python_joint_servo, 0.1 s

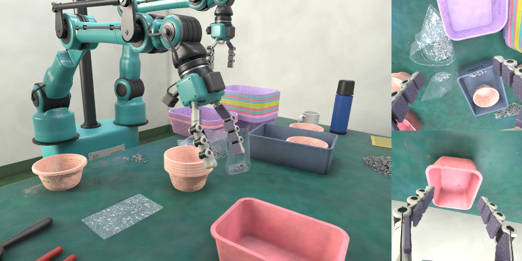R joints 0 50 92 0 62 0, 850 -175 948, 47 0 -88, 0 100 0, 80. L joints 15 6 86 0 90 -15, 479 300 1072, 0 0 -100, 0 100 0, 116. Torso joints 10. Camera 1138 -587 1143, -63 72 -29, 75 67 2
right.servo_j([-0.002, 0.868, 1.600, 0.002, 1.076, -0.001])
right.gripper.move(0.080)
left.servo_j([0.267, 0.102, 1.505, 0.000, 1.569, -0.267])
left.gripper.move(0.116)
torso.move(0.010)

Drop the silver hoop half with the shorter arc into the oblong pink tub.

finish()
